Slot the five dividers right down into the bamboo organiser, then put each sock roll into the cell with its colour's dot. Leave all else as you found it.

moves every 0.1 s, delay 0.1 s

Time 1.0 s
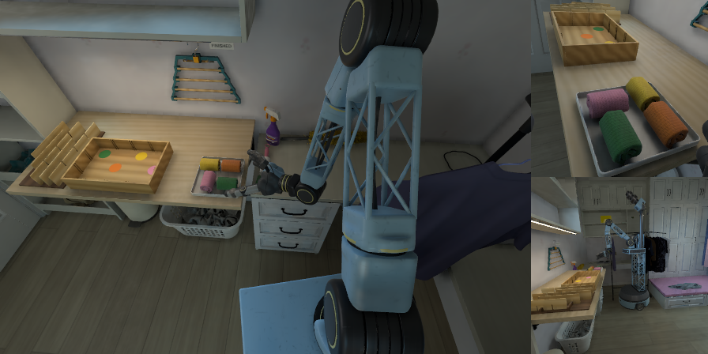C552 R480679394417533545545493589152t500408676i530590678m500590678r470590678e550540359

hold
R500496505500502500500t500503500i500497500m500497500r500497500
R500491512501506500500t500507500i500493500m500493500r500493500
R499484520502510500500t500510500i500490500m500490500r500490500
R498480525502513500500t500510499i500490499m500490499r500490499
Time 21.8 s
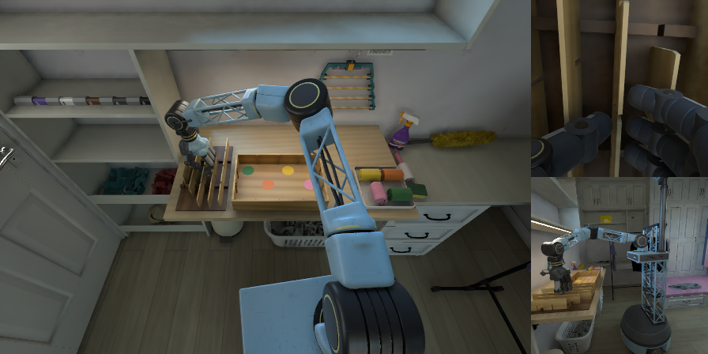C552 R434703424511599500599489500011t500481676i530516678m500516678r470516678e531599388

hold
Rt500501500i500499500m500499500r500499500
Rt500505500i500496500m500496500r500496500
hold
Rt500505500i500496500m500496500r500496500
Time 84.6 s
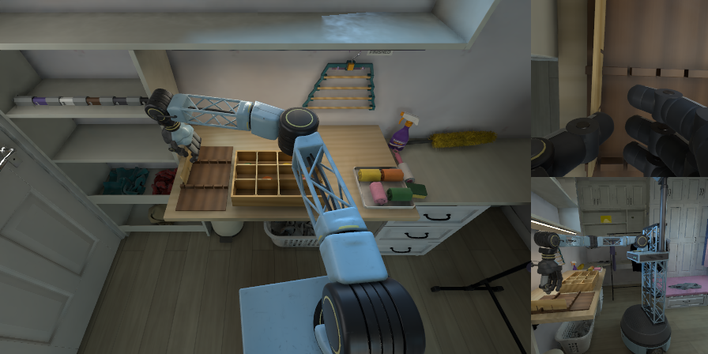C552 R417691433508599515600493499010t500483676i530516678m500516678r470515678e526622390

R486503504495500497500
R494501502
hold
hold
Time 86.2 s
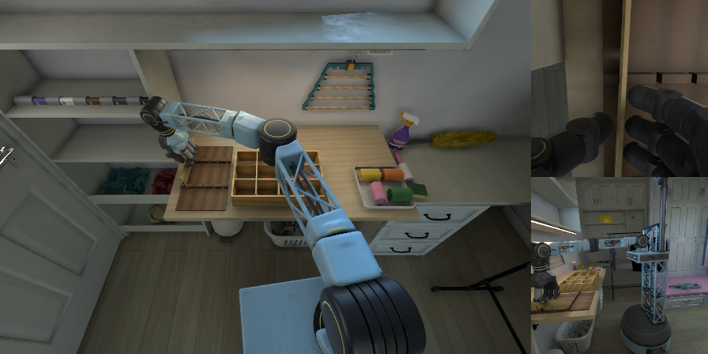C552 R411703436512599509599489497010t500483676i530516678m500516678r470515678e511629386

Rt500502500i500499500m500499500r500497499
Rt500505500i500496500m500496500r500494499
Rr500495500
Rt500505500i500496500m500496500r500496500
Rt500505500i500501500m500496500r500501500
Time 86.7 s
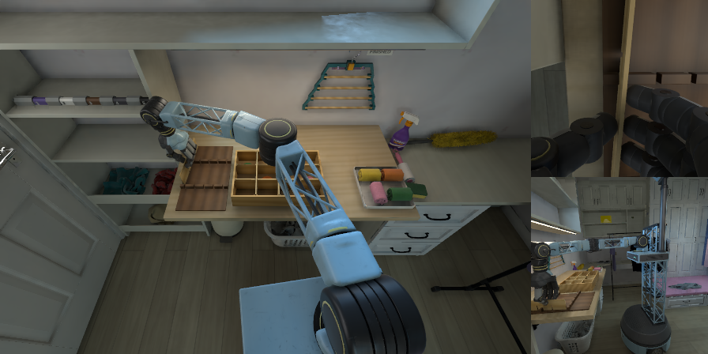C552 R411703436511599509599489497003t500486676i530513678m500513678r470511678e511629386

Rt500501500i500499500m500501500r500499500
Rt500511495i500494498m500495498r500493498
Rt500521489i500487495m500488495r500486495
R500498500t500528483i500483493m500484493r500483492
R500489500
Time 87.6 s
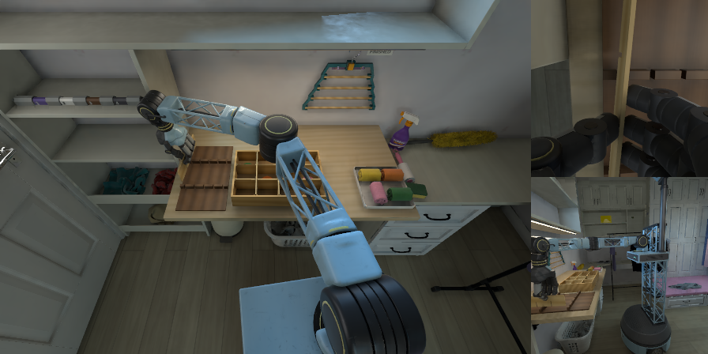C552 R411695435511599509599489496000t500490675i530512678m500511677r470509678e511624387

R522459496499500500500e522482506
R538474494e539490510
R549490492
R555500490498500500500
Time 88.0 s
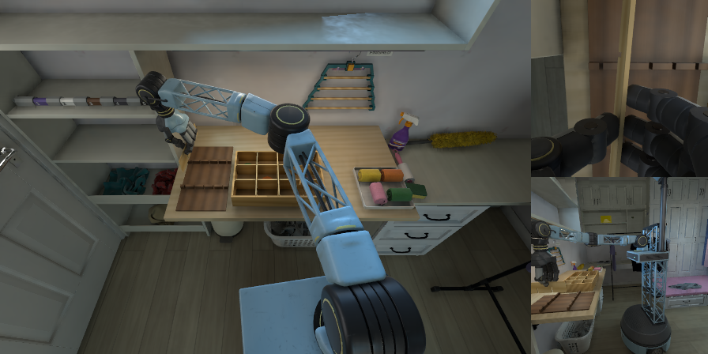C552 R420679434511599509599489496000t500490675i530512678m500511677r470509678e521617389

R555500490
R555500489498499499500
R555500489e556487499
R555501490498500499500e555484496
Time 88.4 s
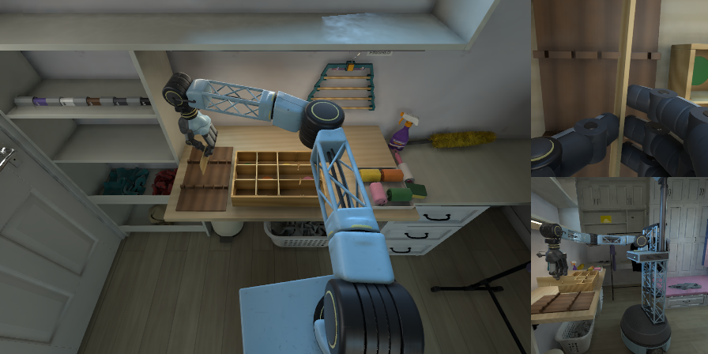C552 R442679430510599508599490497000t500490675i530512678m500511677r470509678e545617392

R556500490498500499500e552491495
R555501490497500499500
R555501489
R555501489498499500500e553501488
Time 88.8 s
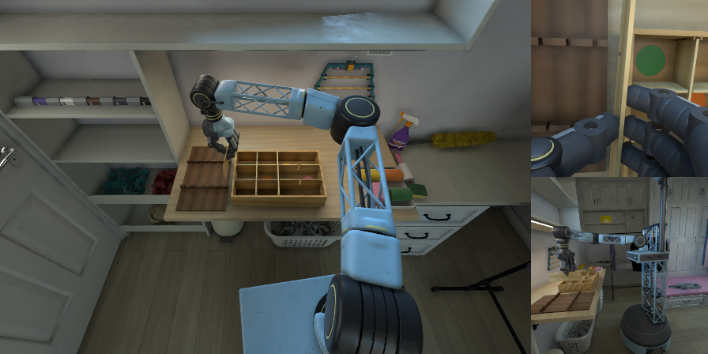C552 R464678426511599507599489498000t500490675i530512678m500511677r470509678e568612390

R555500489498499500500e551501486
R555501490e550503484
R555500490498500499500e548500482
R555500490e547501480
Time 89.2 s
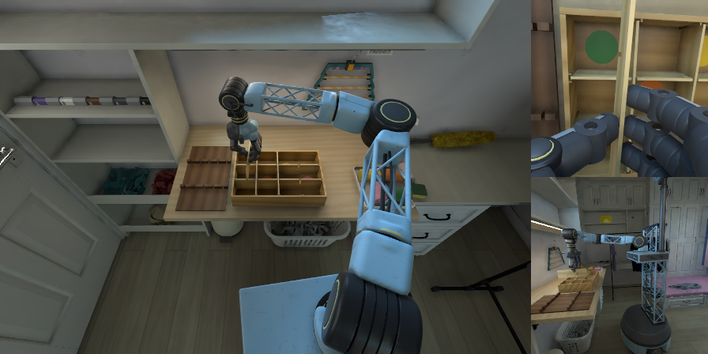C552 R487678422510599505599490499000t500490675i530512678m500511677r470509678e591612384

R554500490498499499500e546500478
R554500490e545502476
R554500490
R554500490498500499500
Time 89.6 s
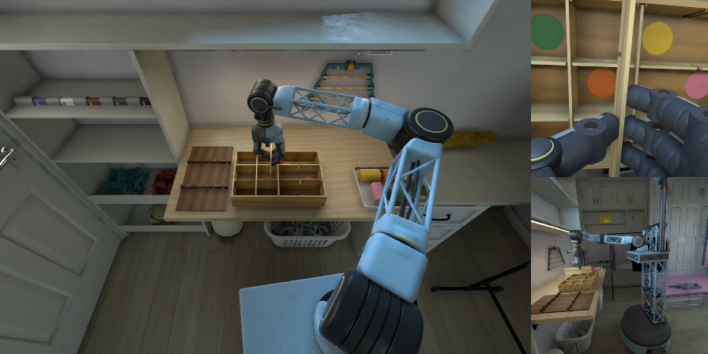C552 R510678417511599503599489500000t500490675i530512678m500511677r470509678e611613375

R553499490e542501470
R548499491
R541501492499500500500
R526506495
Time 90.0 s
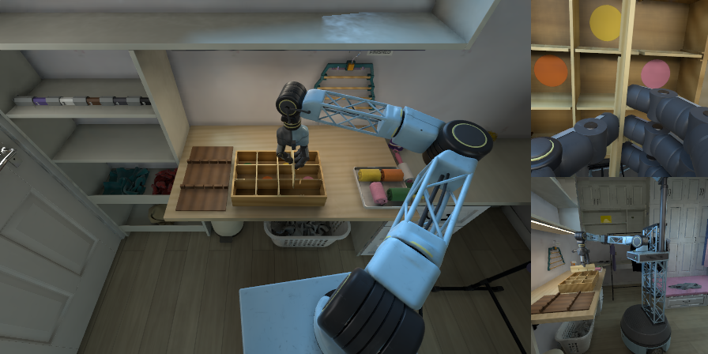C552 R532678414511599502599489501000t500490675i530512678m500511677r470509678e628613363

R513510497
R504508499
R501503500
hold
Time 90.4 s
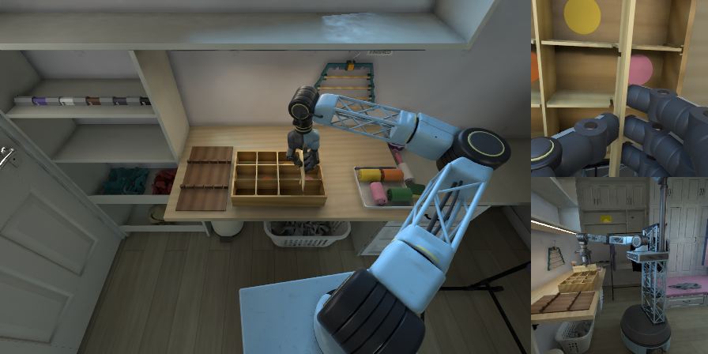C552 R539681412511599501599489501000t500490675i530512678m500511677r470509678e634614358

hold
R499501502499498500500
R499502504499496501500
R499507503e502511500
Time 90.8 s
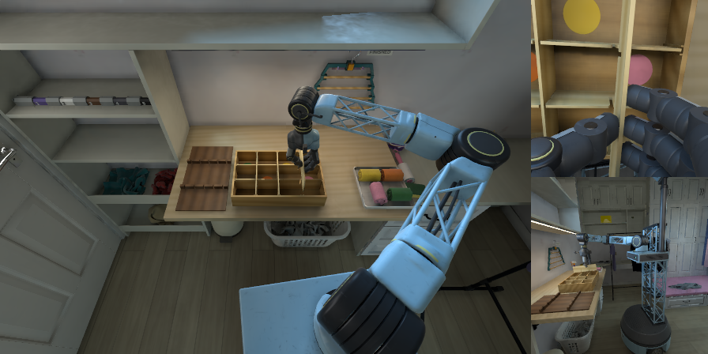C552 R539681412511599501599489502000t500490675i530512678m500511677r470509678e634614358

R500511501500499501500e501511500
R500512500e501510500
R500510500e500504500
R500507501e500502500
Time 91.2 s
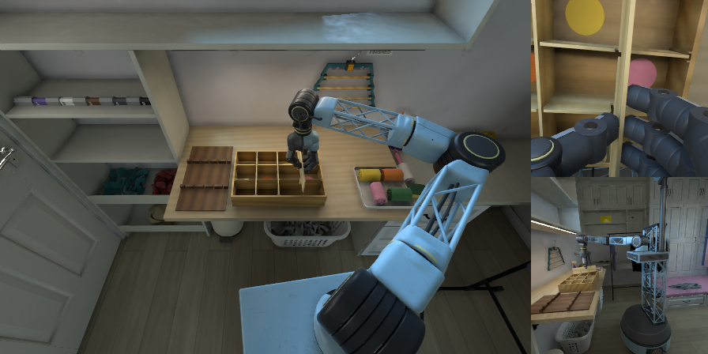C552 R539685413510600501599490504000t500490675i530512678m500511677r470509678e634618359

R500504502501500500500e500501500
R500504501503500500500e501503499
R500507498505500500500
R500508497506500500500
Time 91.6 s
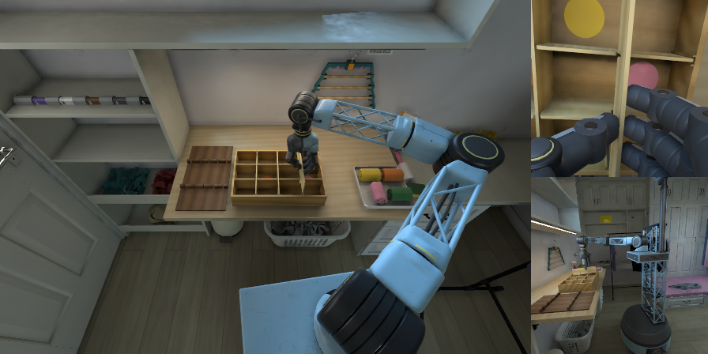C552 R539687414510599502599490504000t500490675i530512678m500511677r470509678e634619358

R500508497506500500500
R499505498t500527485i500482492r500483492
hold
hold
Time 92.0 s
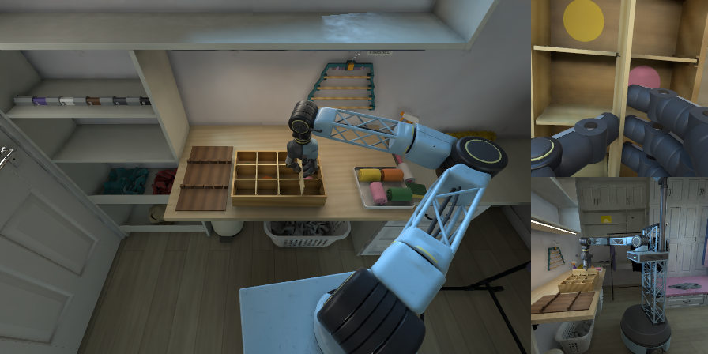C552 R539690413510599509599490503000t500490675i530512678m500511678r470509678e636620357

hold
R500502500
R500505500
R500511500
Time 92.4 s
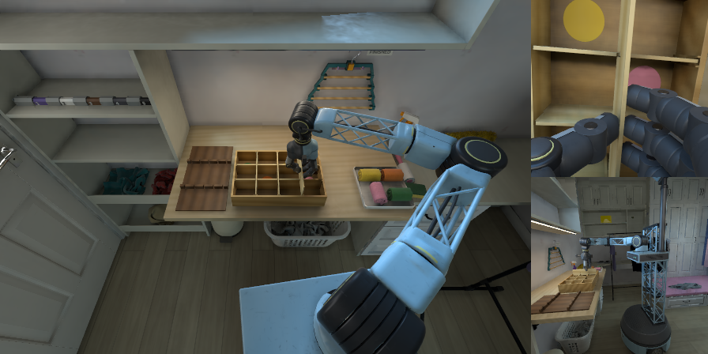C552 R539691413510599509599490503000t500490675i530512678m500511677r470509678e636620357

R500516499
R500521500
R500521500e501515500
R501519500
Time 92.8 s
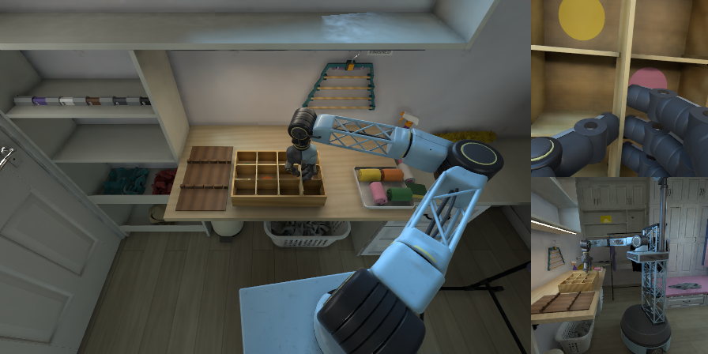C552 R539698413510599509599490504000t500490675i530512678m500510677r470509678e636623357

R501516500
R501509500
hold
hold
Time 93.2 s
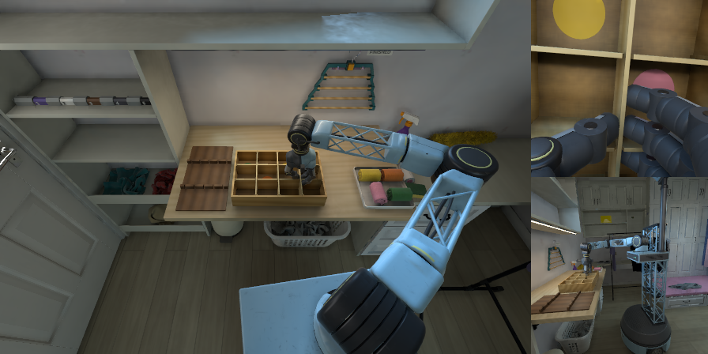C552 R539703413510599510599490503000t500490675i530511678m500510677r470509678e636627357

R501501500t500521489i500487494m500488495r500488494
Rt500507497i500495498m500496498r500496498
R501500500t500499500i500501500m500501500r500501500
hold
Ri500501500m500501500r500501500
Rt500500499i500501500m500501500r500501500
Rt500498500i500503500m500503500r500503500
Rt500494500i500505500m500505500r500508500
Rt500493500i500504500r500509500
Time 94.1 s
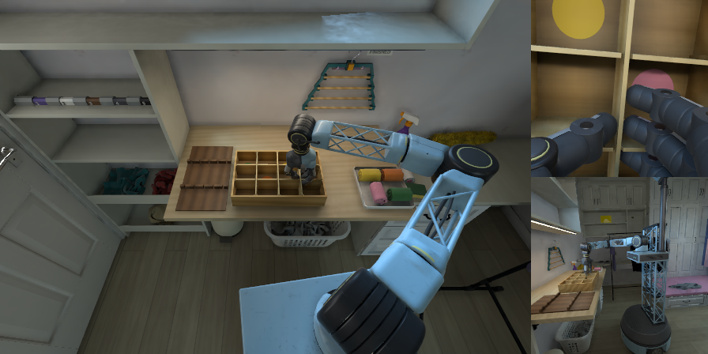C552 R539703413510599509599490504005t500485675i530515678m500514678r470512678e636627357

Ri500502500r500508500
Rt500498500r500506500
R500498500t500498500i500502500m500503500r500506500
R500489500t500495500i500505500m500506500r500509501
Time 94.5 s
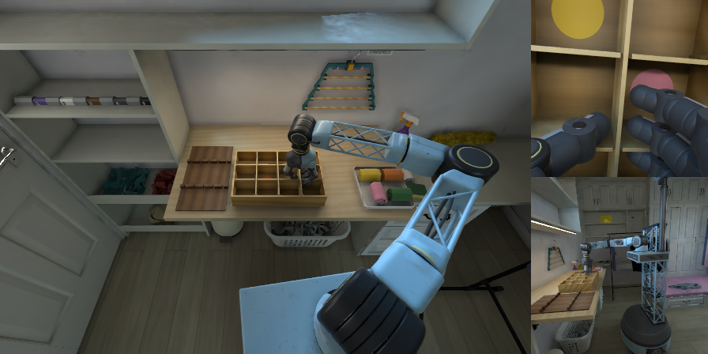C552 R539703413510599509599490504014t500480675i530518678m500517678r470520677e636627357

R501478500t500492500i500508500m500509500r500512500
R507468501503503501500t500489500i500510500m500510500r500514500e509486491
R515466500506506502500t500488500i500511500m500511500r500512500e517488482
R526474501510510502500t500488500i500512500m500512500r500507500e523492474
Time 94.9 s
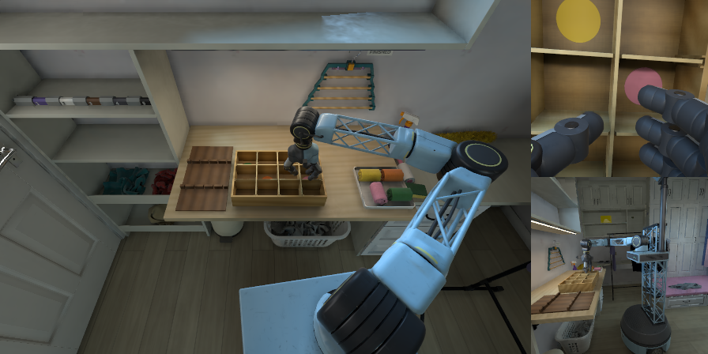C552 R541693413509599512600491500033t500471676i530527678m500527678r470534678e638622355

R533484501512512502500t500488500i500512500m500512500r500505500e528498467
R536491501513513503500t500488500i500512500m500512500r500506500
R537492501514514504500t500488500i500512500m500511500r500509500
R536492502514514503500t500488500i500512500m500511500r500511500e525506462
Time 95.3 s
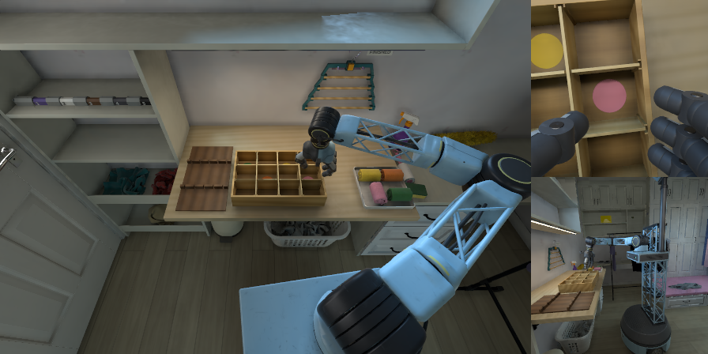C552 R554686414508596527598496482061t500457676i530541678m500541678r470541678e649621342

R535492502514514503500t500491500m500508500e524509462
R536492502514514503500t500494500m500505500
R538492502514514503500e520509462
R539495502512515503500
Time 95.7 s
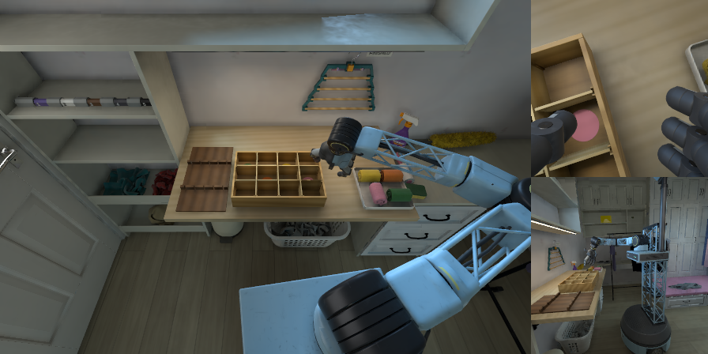C552 R569684415511589544593507463080t500448676i530551678m500550678r470551678e659625326

R540494503510516504500e515514465
R543494503508517505500e513516466
R544496503507518505500e511515469
R545498505504519505500e509510475
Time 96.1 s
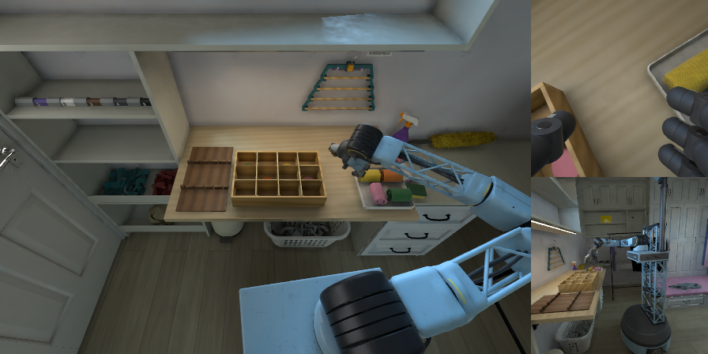C552 R587681417517583552581519444081t500447676i530551678m500551678r470551678e666631311

R545499505501519506500e505509482
R545499505498518507500e504507485
R544500505496517508500e503506488
R541503505493516508500e501504495
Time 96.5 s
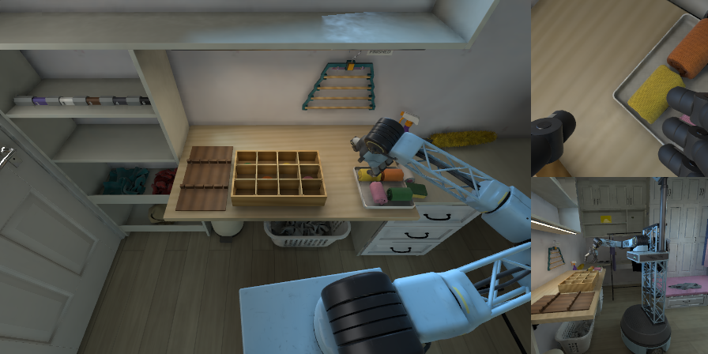C552 R606679419522585548561526425081t500447676i530551678m500551678r470551678e669633302

R539504505492516509500
R537505505490515509500
R537505505490514509500
R536504506489513509500e498500508
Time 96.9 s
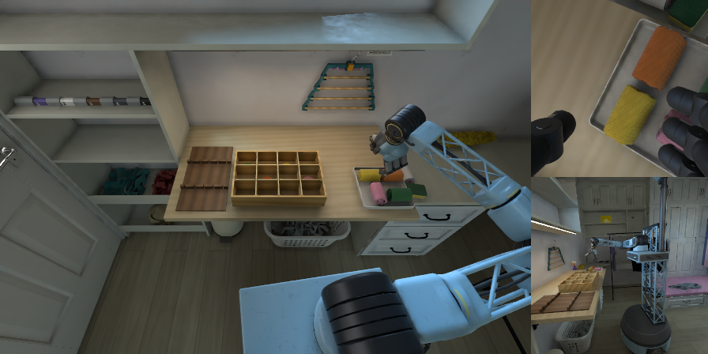C552 R622682420519593531539522411081t500447676i530551678m500551678r470551678e669635301

R535505505489513509500e497503510
R536505505489513509500e497500511
R535505505490513509500e496500513
R533505505490512508500
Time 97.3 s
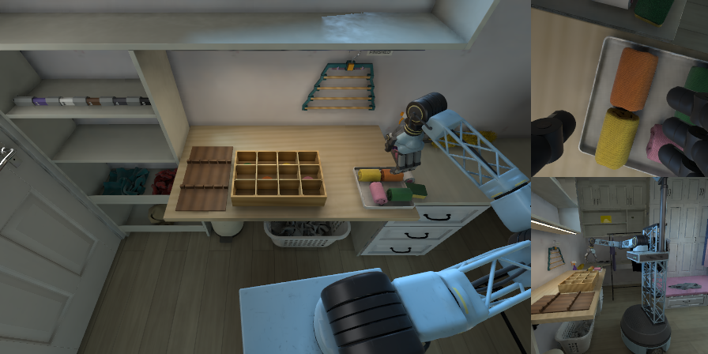C552 R637684422510599513519511402081t500447676i530551678m500551678r470551678e668634304

R529505504492511507500
R522504503494509505500
R514501502496506503500e499489505
R507500501
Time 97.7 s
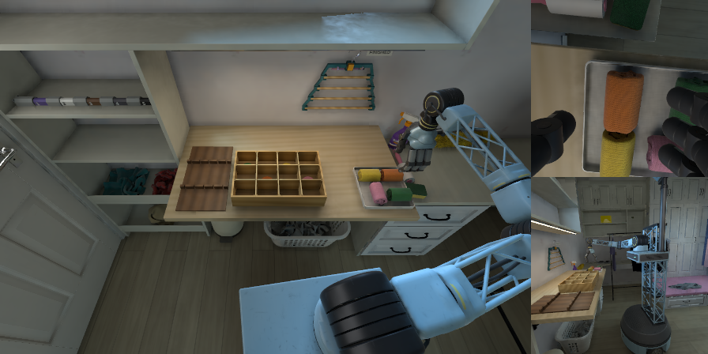C552 R648687423501600501504501400081t500447676i530551678m500551678r470551678e666635309

R503500500499501500500
hold
R500500500
R499501500t500502500i500498500m500498500r500498500
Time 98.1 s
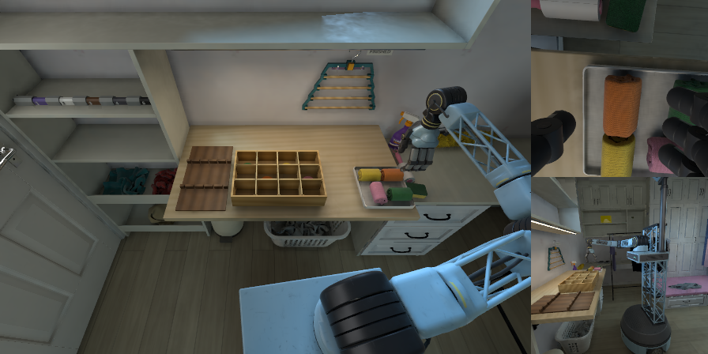C552 R649686423500600500502500400081t500447676i530551678m500551678r470551678e666632310

R495508499t500503500i500499500m500499500
R491517498500501500500t500508500i500496500m500496500r500496500
R489526498t500501500i500499500m500499500r500499500
R489531497500501500500i500499500m500499500e499521497
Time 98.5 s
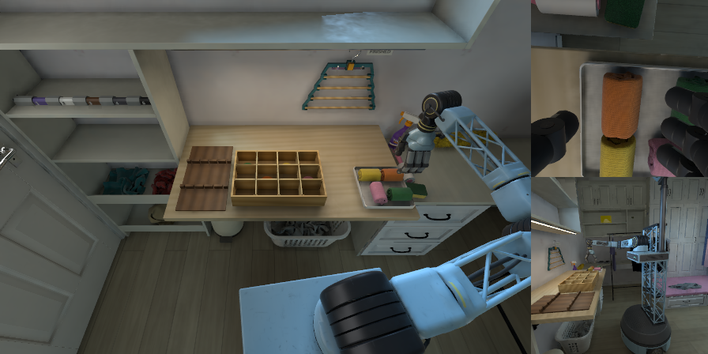C552 R647691423500600500501500400075t500451676i530549678m500549678r470548678e666633310

R492532498t500498500
R496528499
R498522500
R499516500
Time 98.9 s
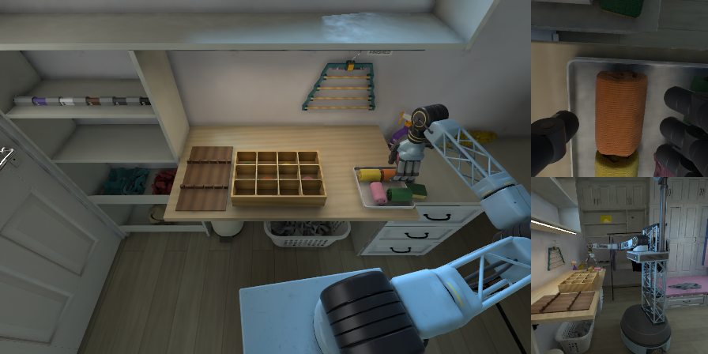C552 R644704422500600500501500400076t500450676i530549678m500549678r470548678e666641309

R500508500
hold
hold
R500500500
Rt500502500i500498500m500498500r500498500
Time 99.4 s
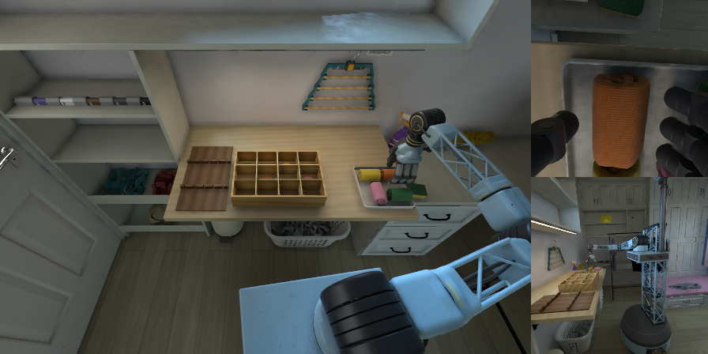C552 R644707422500600500501500400076t500450676i530549678m500549678r470548678e666643309

Rt500505500i500495500m500495500r500495500
hold
Rt500505500i500495500m500495500r500495500
Rt500505500i500495500m500495500r500495500
Rt500505500i500495500m500495500r500495500
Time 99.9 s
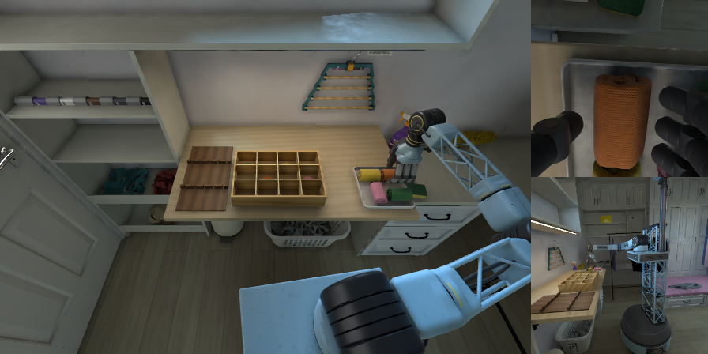C552 R644707422500600500501500400065t500455676i530543678m500543678r470543678e665643309

Rt500505500i500495500m500495500r500495500
Rt500501500i500495500m500495500r500495500
Rt500505499i500497499m500498500r500498500
Rt500518496i500492498m500493499r500493499
Rt500530491i500487497m500487497r500487497
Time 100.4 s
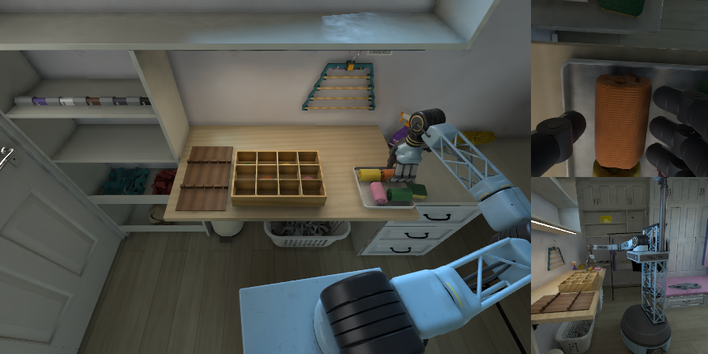C552 R644707422500600500501500400059t500457676i530539678m500539678r470538678e666643309

Rt500532490i500484497m500484497r500484497
R499498500t500531490i500481496m500482496r500482496
R499488500t500529491i500481496m500481496r500481496
R500475500t500528491i500481496m500481496r500481496
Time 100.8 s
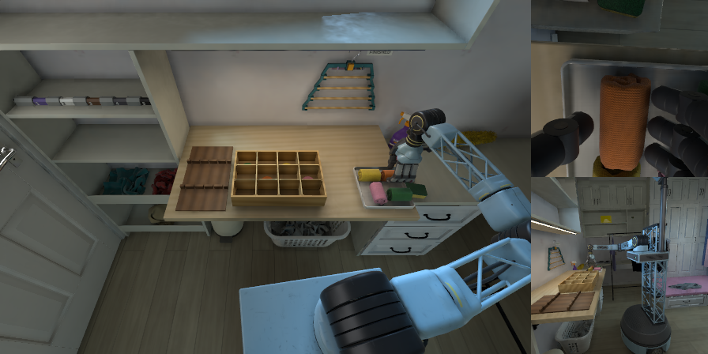C552 R644707422500600500501500400048t500465674i530536678m500536678r470536678e665643309

R500460500t500528491i500482496m500482496r500482496e502481500
R497451499501500500500t500528491i500482496m500482496r500483496e502479500
R485451499504500500500i500483496r500483496e503479496
R472458498508500499500e504486491
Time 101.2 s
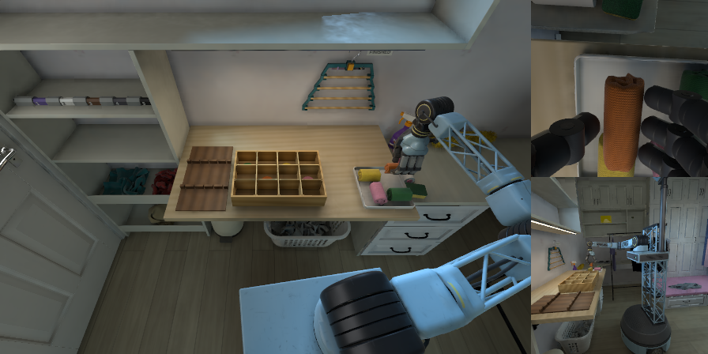C552 R644692422500600501501501400036t500470674i530530677m500530677r470530677e666636309

R457473497512500498500e504499488
R447488496515500498500e504511485
R441496496516500498500e503516487
R441498496517500498500e501515492
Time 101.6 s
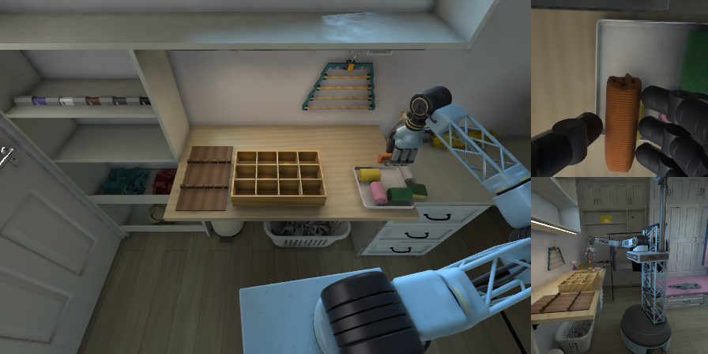C552 R628680422503599517501517401032t500472674i530528677m500528677r470528677e668634305

R441498497516500499500e499516498
R441498497515500499500e498515503
R441498497513500499500e496512511
R441499497511499499500e492510520
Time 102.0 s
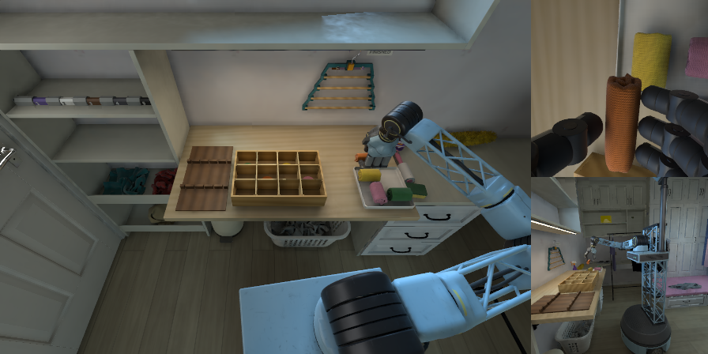C552 R603679421506592539501539408032t500472674i530528677m500528677r470528677e668640304

R441500498508499499500i500486496m500486496e489507529
R441501499505500500500e485503538
R442501499501500500500e482497545
R442501499498500501500e478496549
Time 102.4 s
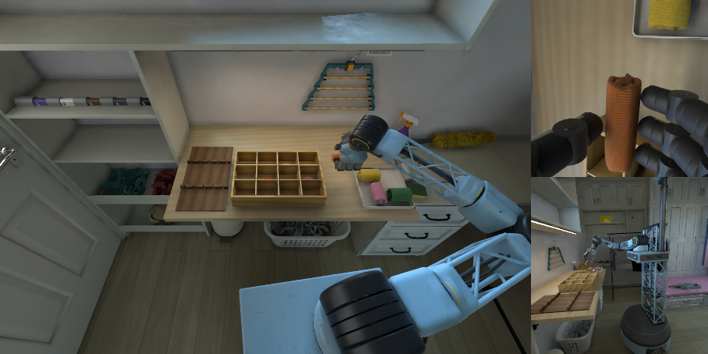C552 R579678420507586551502551414032t500472674i530528677m500528677r470528677e663642316

R442502499495500501500e473494553
R441503500493499501500e466494556
R442504501490499501500e462494556
R442504501487500502500e458496555
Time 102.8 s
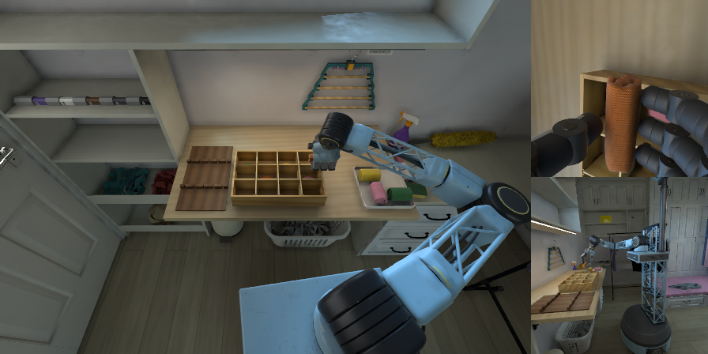C552 R554679419506589546502546411032t500472674i530528677m500528677r470528677e652640337

R442504501485500503500e454492553
R442505501483500503500e456475548
R442505501483500503500e453473545
R443504501483500503500e454469540
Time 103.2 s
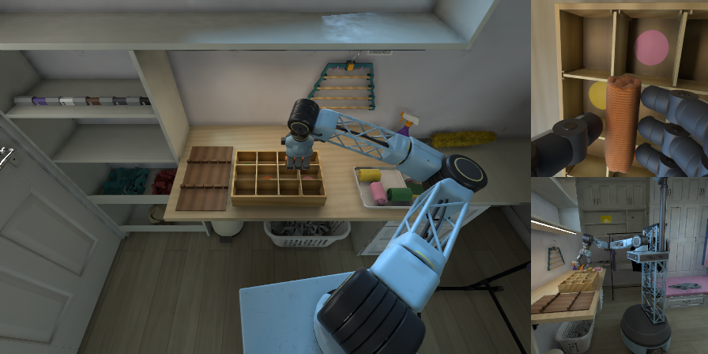C552 R530682419504596526501526404032t500472674i530528677m500528677r470527677e633635359

R447505501484500503500e454480535
R455503501487500503500
R470508500491499502500
R485512501495500501500
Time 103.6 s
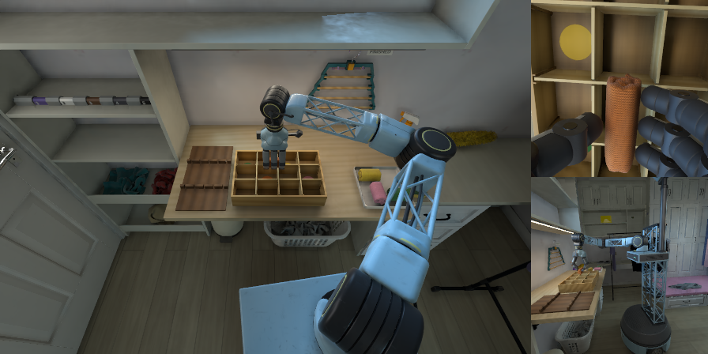C552 R508683419501600504500504400032t500472674i530528677m500528677r470527677e615626374

R495509500
R499503500500500501500
hold
hold
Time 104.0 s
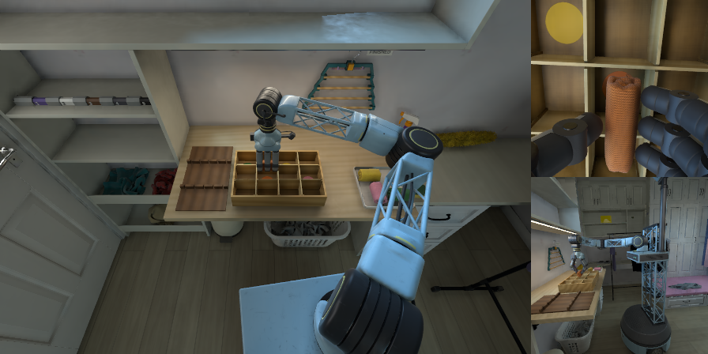C552 R504687419500600499500499400032t500472674i530528677m500528677r470527677e610628376

R500500500
R500502499501500500500e499506500
R500504499m500486495r500486495e499507500
R500506499e502504499
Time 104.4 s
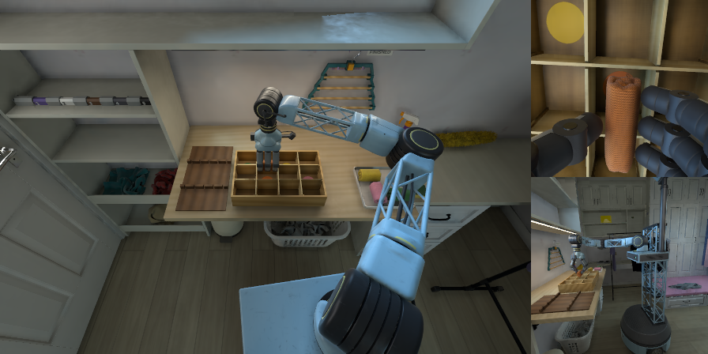C552 R504688419500600500500500400032t500472674i530528677m500528677r470527677e611630376

R500506500
R500505500
R500505500
R500507500
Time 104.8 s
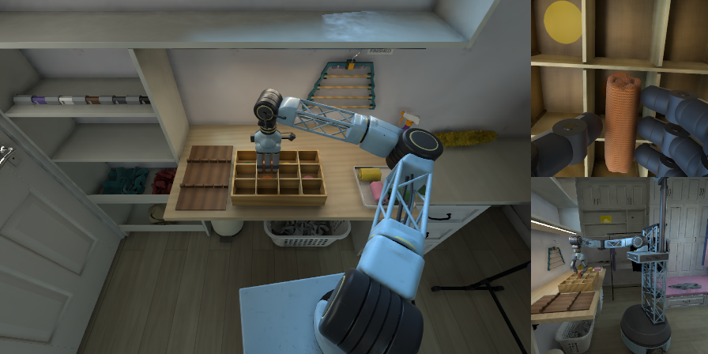C552 R504689419500600500500500400032t500472674i530527677m500527677r470527677e611630376

R500506500
R500505500
R500505500
R500506500
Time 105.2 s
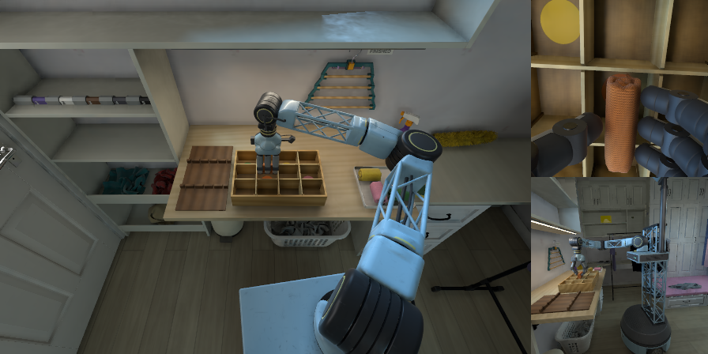C552 R504692419500600500500500400032t500472674i530527677m500527677r470527677e611631376

R500506500
R500506499
hold
R500501500
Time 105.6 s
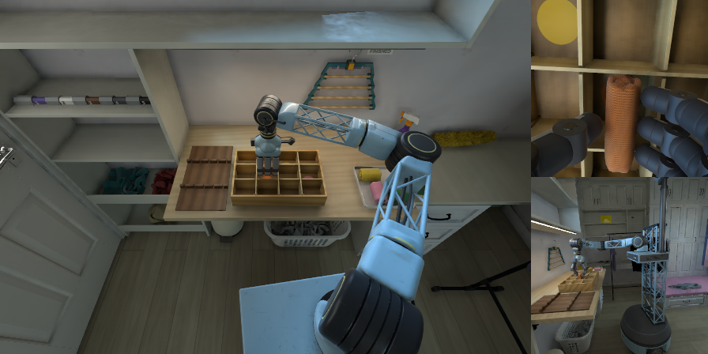C552 R504694419500600500500500400032t500472674i530527677m500527677r470527677e611632376

hold
hold
R500500500t500520493i500488496m500488496r500488496
R500501500t500508498i500495499m500495499r500495499
Rt500499500i500501500m500501500r500501500
